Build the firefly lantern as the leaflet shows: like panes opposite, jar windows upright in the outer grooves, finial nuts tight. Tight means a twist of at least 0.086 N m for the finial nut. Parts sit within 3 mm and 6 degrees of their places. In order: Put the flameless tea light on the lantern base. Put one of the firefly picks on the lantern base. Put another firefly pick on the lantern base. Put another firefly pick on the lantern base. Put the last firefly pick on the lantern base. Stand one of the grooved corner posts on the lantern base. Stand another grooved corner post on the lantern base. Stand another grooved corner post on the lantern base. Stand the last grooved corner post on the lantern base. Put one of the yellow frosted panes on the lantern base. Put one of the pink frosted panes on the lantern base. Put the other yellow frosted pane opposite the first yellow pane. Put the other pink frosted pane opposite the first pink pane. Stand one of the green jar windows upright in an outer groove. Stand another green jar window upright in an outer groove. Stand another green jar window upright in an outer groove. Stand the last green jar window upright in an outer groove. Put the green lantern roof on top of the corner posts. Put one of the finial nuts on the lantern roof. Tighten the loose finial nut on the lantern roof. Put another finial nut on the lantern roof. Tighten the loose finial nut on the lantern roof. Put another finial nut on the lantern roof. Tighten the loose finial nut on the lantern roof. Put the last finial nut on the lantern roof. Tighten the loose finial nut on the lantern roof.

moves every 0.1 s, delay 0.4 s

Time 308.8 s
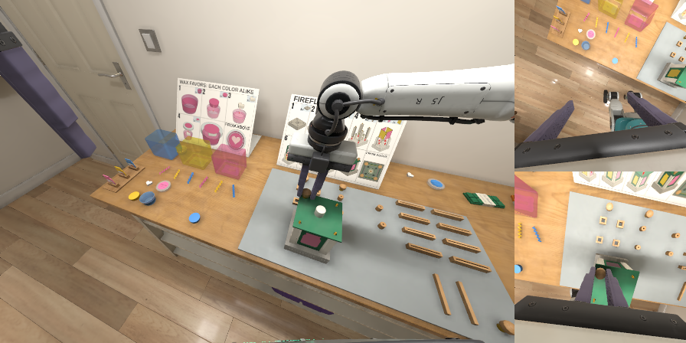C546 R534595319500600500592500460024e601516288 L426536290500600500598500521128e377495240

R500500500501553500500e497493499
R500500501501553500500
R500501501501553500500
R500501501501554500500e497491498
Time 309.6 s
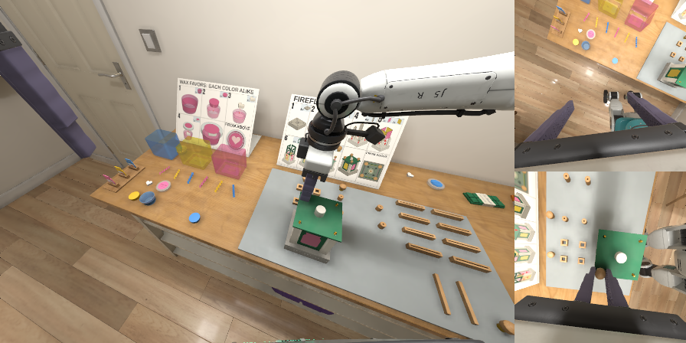C546 R534595319500600500454500411024e600511287 L426536290500600500598500521128e377495240

R500501500500553499500
R500501500500553499500
R501501500500553500500
R501501500500553500500
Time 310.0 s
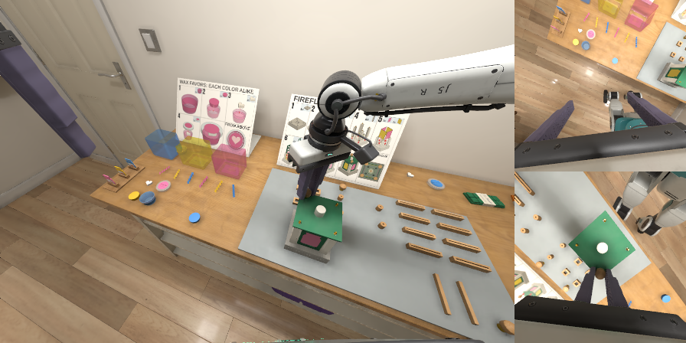C546 R534595319500600500403500474024e599507286 L426536290500600500598500521128e377495240

R500501500500553500500e492487497
R500501500500551499500
R500501500500547499500
R500501500500537500500
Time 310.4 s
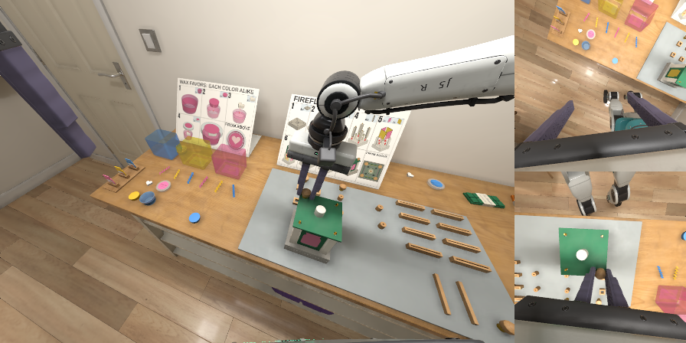C546 R534595319500600500415500553024e597503285 L426536290500600500598500521128e377495240

R501501500500525500500
R500501500500514500500
hold
R500501500500501500500
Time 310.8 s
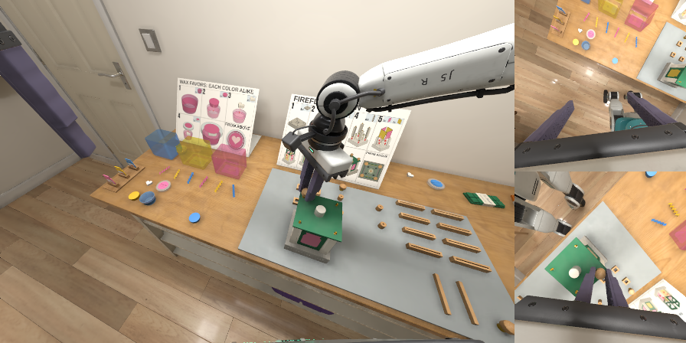C546 R534595319500600500476500597024e594498284 L426536290500600500598500521128e377495240

hold
hold
R500501500500499500510
hold
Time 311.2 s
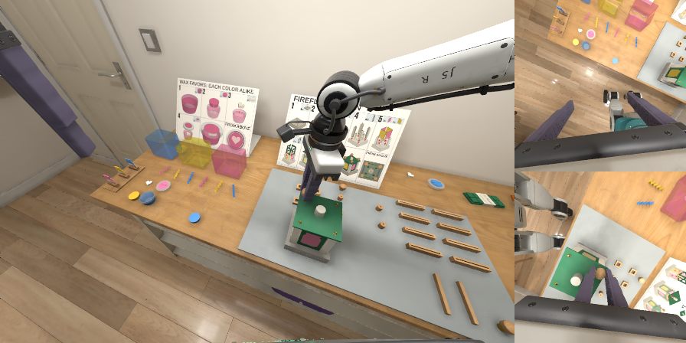C546 R534595319500600500501500600024e593496284 L426536290500600500598500521128e377495240

hold
hold
hold
hold
R500499500500493500500
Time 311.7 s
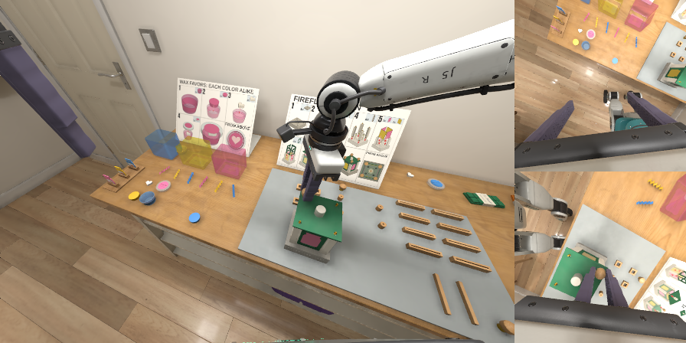C546 R534595319500600500502500600027e593496284 L426536290500600500598500521128e377495240

R500499500500480500500
R500500500500467500500
R500500501500455500500
R500500501500449500500
R500500500500447500500
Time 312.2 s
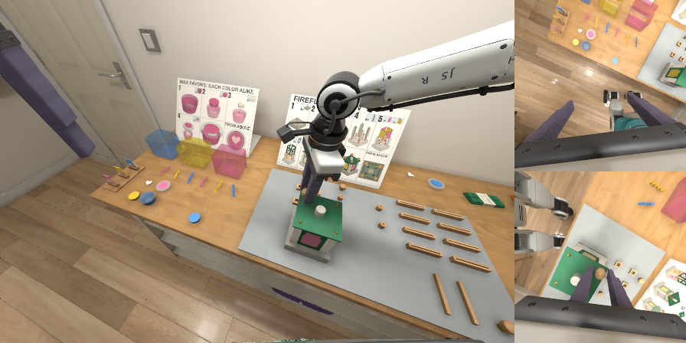C546 R534595319500600500497500600034e593497284 L426536290500600500598500521128e377495240

R500500500500447500500e504507502
R500500500500447500500
R500501500500447500500
R499500500500447500500
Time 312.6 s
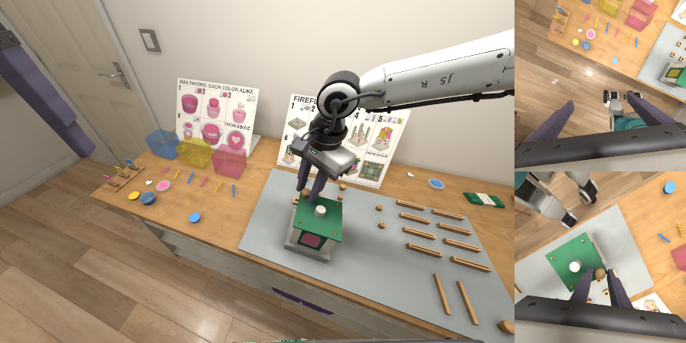C546 R534595319500600500438500578034e596501285 L426536290500600500598500521128e377495240

R500500500500447500500
R500500500500447500500e503506501
R500500500500447500500
R499500500500447500500
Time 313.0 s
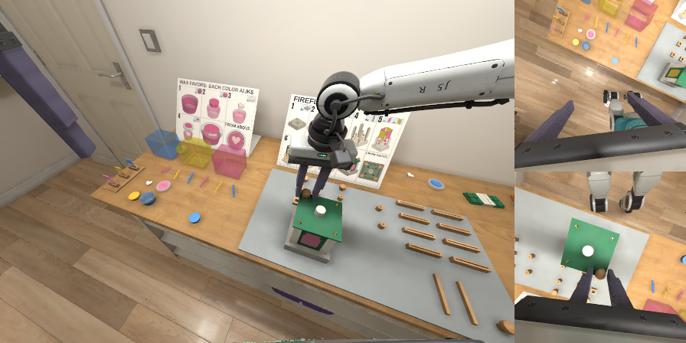C546 R534595319500600500400500508034e598505286 L426537290500600500598500521128e377495240

R500501500500447500500
R500500500500447500500e501505501
R500500500499447500500
R499500500499447500500
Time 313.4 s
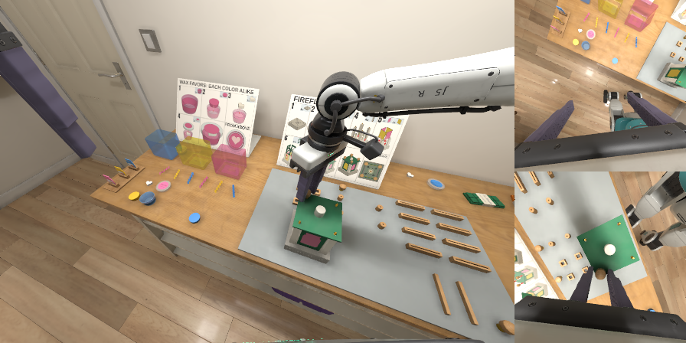C546 R534595319500600500426501432034e599509287 L426537290500600500598500521128e377495240

R500500500500447500500
R500500499500447500500e502504500
R501500499500447500500
R500500500500447500500
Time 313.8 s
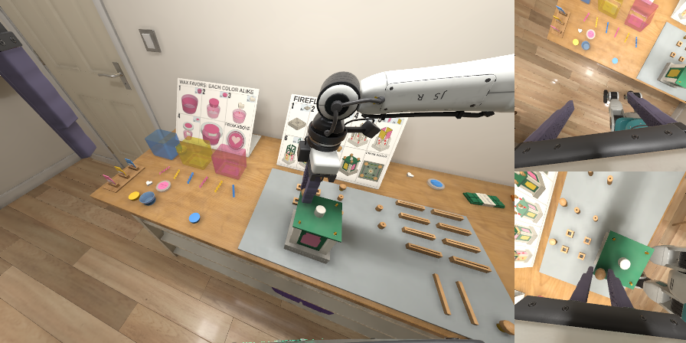C546 R534595319500600500499500400034e600512287 L426536290500600500598500521128e377495240

R500500500500447500500e501505501
R500500500500447500500
R501501500500449499500
R501501500500454499500
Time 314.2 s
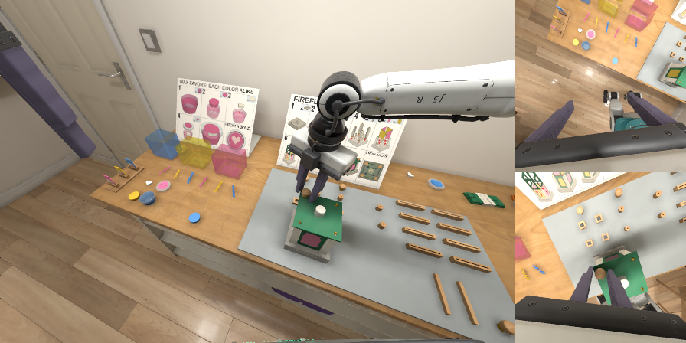C546 R534595319500600500572500431034e601515288 L426536290500600500598500521128e377495240

R500500500500463500500e500501500
R500500500500475500500
R500499500500486500500
hold
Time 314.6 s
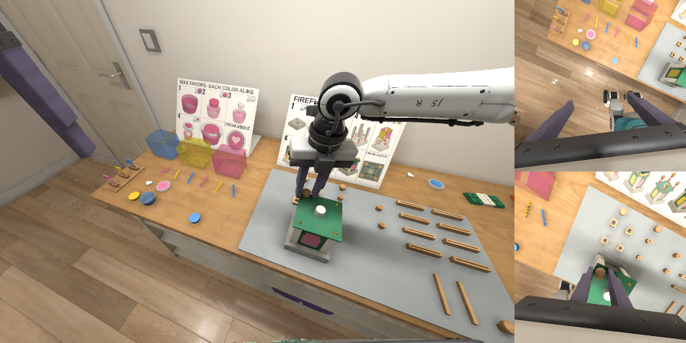C546 R534595319500600500600500505034e602518288 L426536290500600500598500521128e377495240

R500500500500499500500
hold
hold
R500500500500500500482
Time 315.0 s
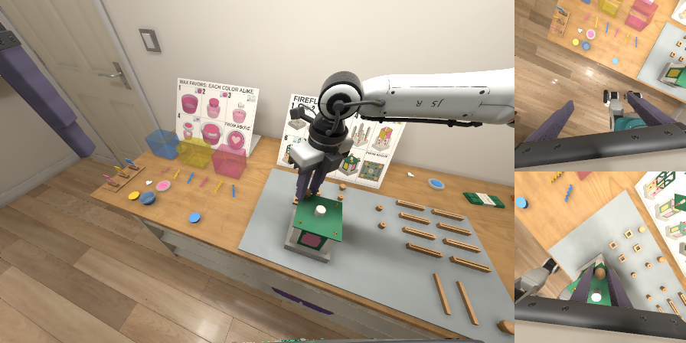C546 R534595319500600500590500545034e602518288 L426536290500600500598500521128e377495240

hold
hold
hold
hold
hold
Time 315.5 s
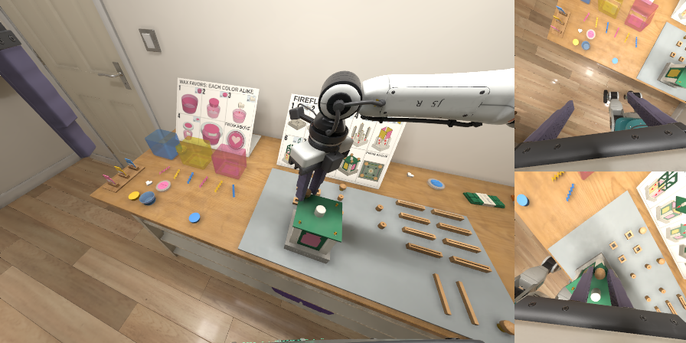C546 R534595319500600500589500546032e602518288 L426536290500600500598500521128e377495240

R500500500500507500500
R500500500500520500500
R499500500500534500500
R499500500500545500500e498494500
R500500500500551500500
R500500500500553501500
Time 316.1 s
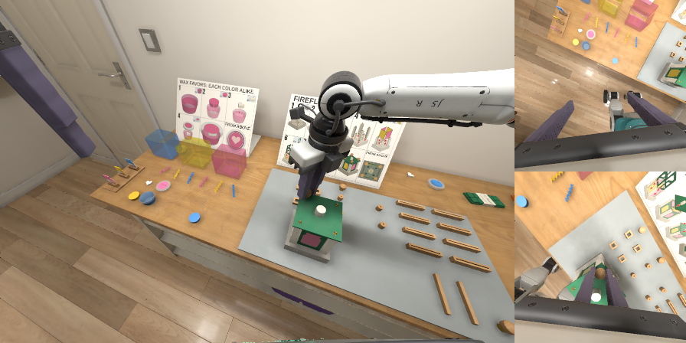C546 R534595319500600500591500542024e602518288 L426536290500600500598500521128e377495240

R500500500500553501500e498494499
R500500500500553500500
R499500500501554500500
R500500501501554500500
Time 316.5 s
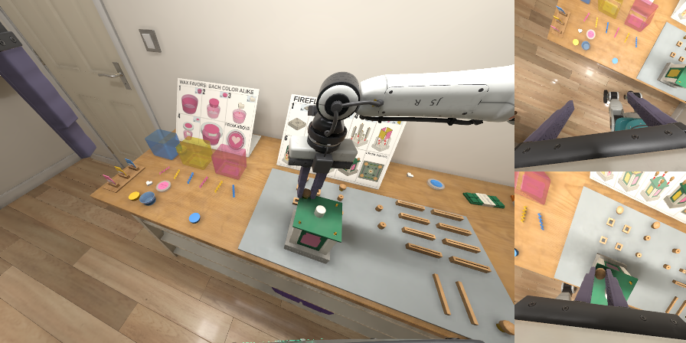C546 R534595319501600500598499479024e602517288 L426537290500600500598500521128e377495240

R500500501501553500500e499492498
R500500501501553500500
R500501501501553500500
R500501501501553501500e498492498
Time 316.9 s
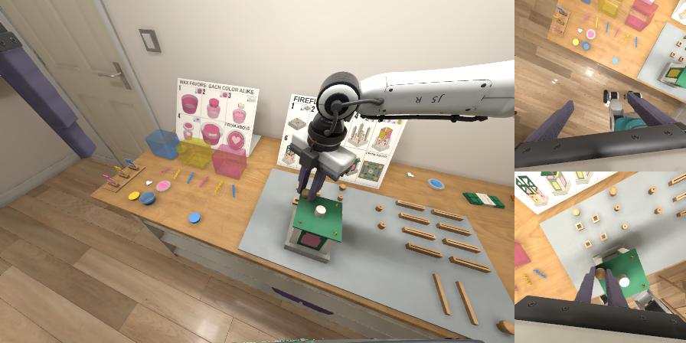C546 R534595319501600500551500414024e601514288 L426537290500600500598500521128e377495240

R500501501501553501500
R500501500500553500500
R501501500500553500500
R501501500500553500500e496490498
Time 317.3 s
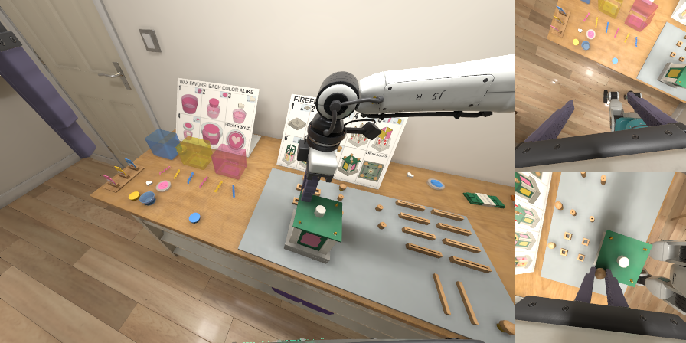C546 R534595319501600500471500404024e600512287 L426536290500600500598500521128e377495240

R500501500500554500500
R500501500500554499500
R500501500500553500500
R501501500500553500500
